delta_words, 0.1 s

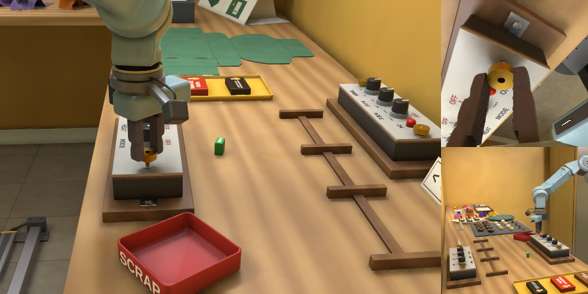R -99 307 647, 0 100 0, -66 0 -75, 23. Camera 398, 1 42 91, 100 -3 0

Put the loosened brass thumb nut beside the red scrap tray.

R right 14 up 14 near 7 cw 19 close 10
